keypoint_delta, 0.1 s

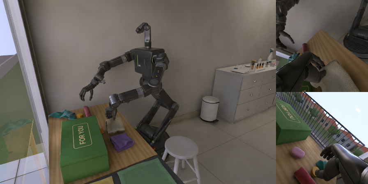R -444 544 1290, -18 96 -19, -66 -26 -71, 48, tips 14 15 125, 21 78 125, 4 78 125, -13 79 122, -28 81 109. L -200 637 1122, -4 100 -1, 41 0 -91, 4, tips 17 -41 123, 22 -61 126, 4 -58 125, -13 -52 122, -28 -54 109. Base. Camera 1419, -1 35 94, 100 1 0

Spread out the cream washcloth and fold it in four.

R500500500500500500500500500t500500500m500499500r500499500l500500500 L495510512498501504502501496t502475488i498519492m500509496r500500500l500500500 B500500500
